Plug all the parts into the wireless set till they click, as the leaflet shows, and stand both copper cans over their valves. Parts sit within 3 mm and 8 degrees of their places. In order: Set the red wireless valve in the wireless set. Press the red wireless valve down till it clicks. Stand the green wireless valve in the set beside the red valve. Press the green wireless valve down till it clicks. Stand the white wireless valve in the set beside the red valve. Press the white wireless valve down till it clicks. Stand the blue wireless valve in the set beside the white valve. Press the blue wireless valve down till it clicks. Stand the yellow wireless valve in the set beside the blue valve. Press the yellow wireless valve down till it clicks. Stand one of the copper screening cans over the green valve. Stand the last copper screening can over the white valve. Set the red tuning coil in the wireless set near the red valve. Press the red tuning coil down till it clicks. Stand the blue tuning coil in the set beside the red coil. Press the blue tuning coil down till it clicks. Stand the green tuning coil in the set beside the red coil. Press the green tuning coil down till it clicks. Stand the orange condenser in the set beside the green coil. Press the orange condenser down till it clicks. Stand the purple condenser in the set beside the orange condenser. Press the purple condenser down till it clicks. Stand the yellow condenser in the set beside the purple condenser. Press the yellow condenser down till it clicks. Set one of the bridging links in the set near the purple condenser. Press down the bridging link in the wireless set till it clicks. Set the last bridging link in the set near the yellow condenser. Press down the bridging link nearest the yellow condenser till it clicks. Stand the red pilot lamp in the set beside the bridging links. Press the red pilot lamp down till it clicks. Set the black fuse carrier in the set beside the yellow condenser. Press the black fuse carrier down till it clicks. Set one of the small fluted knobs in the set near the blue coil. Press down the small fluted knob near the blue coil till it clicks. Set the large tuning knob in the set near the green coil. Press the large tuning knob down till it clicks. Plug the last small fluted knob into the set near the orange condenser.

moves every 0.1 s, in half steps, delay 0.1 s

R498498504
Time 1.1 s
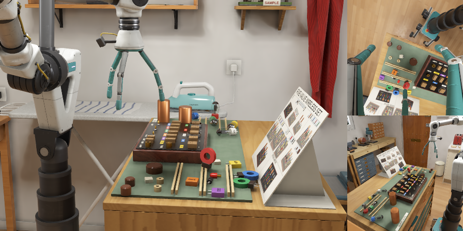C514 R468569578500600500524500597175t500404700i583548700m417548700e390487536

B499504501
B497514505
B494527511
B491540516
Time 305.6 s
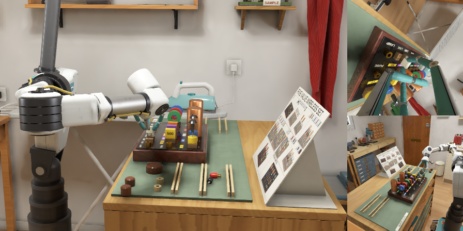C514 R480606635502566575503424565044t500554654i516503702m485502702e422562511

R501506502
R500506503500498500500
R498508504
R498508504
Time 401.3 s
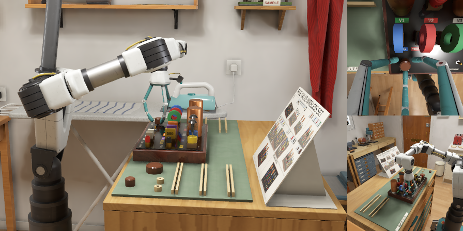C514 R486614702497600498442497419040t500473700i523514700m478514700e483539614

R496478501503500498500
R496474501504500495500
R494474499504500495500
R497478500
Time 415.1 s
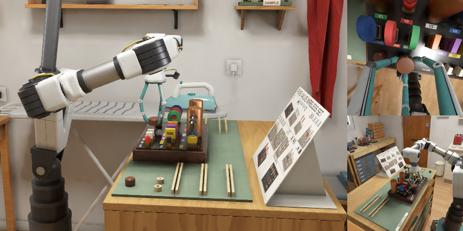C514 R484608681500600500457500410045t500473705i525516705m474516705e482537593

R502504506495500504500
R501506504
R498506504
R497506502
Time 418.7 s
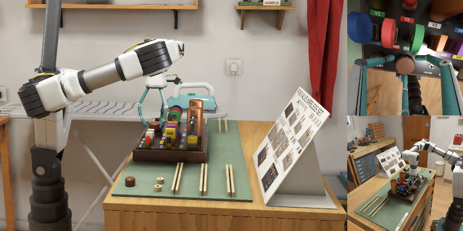C514 R484613682499600498457498410063t500461700i533519700m467519700e483539594

R498494501
R498488501
R497480500502500499500
R496476501503500498500
R494476499
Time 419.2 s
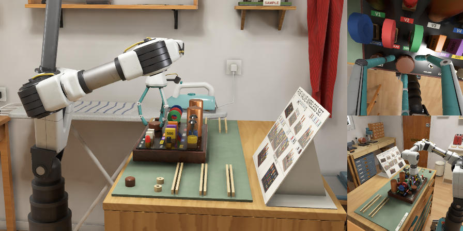C514 R484612681499600498457498410063t500461700i533519700m467519700e483539594

R496480501t500501500
R496486501
hold
hold
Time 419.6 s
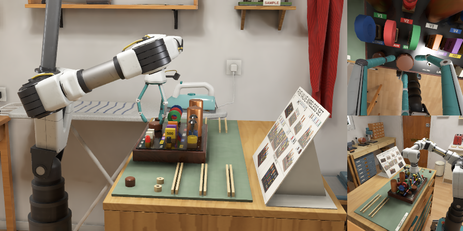C514 R484609681500600500457500410063t500462700i533519700m467519700e482537593

hold
hold
Rt500519500i482490500m519489500
Rt500518501i483491501m517490501
Rt500518501i483490501m517490501
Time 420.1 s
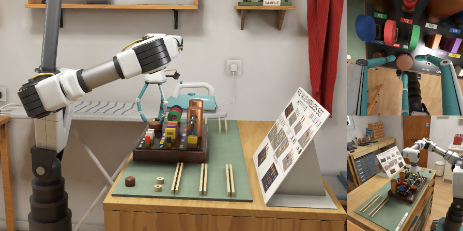C514 R484609681500600500457500410055t500466700i530517700m470517700e482537593

Rt500516499i486492499m514492499
hold
Ri493496499
hold
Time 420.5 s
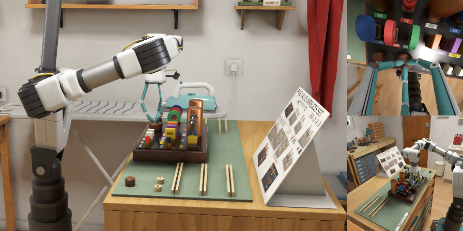C514 R484609681500600500457500410005t500491700i508505700m492505700e482537593

Rt500501500
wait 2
R498502504
R498504504
R498510504
R498512501
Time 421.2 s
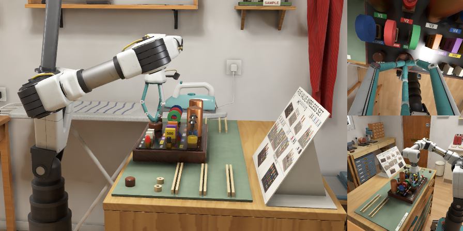C514 R484609681500600500457500410001t500493700i506504700m494504699e482537593

R498514501
R498518501i499499500m501499500
R498522501t500501500m502498500
R498528501i498498501m503498501
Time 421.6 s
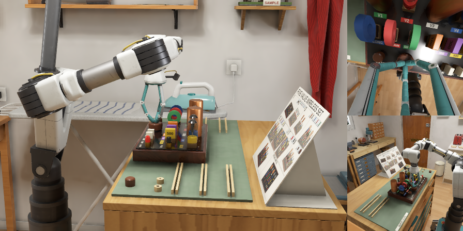C514 R484609681500600500457500410001t500493699i506504699m494504699e482537593

R498532501t500501501m503497501
R500534503i497497501m504497501
R500536503t500502501
R500534503
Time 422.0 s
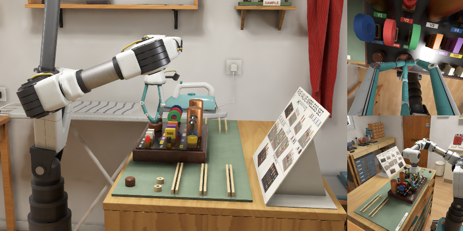C514 R483610681500600501457501410001t500493700i506503700m494503700e483538593

R500524503
R500512503
R500498503
R500484503
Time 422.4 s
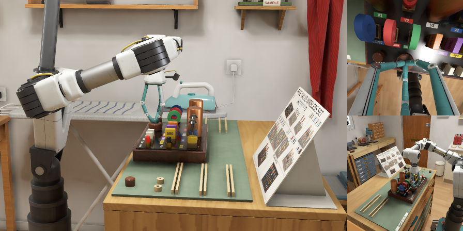C514 R483609681500600500457500410001t500493700i506503700m494503700e483538593

R500482503t500500498i499500498m500500498
Rt500500498
Ri500501499
Rt500501500m501500500
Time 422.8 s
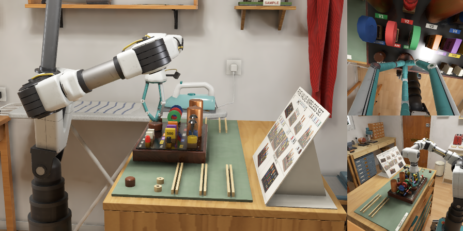C514 R484608682500600500457500410001t500493699i506503699m494503699e482537593

hold
hold
R497480502
R496464498500502500500
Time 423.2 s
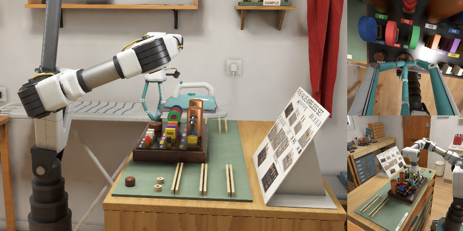C514 R484607681500600500457500410001t500493699i506504700m494504700e482537593

R496458484500504500500
R494462460500506500500
R489474427500510500500
R485484397500514500500e474494393
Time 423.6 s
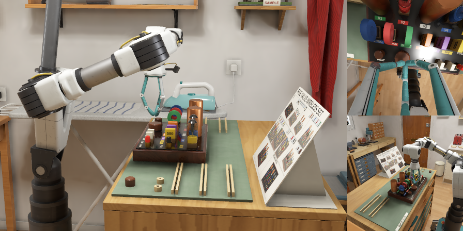C514 R483601678500600500455500411001t500493699i506504700m494504700e481534590

R481496371499520498500
R478502353499524498500
R477508344499526498500
R476510340498528501500
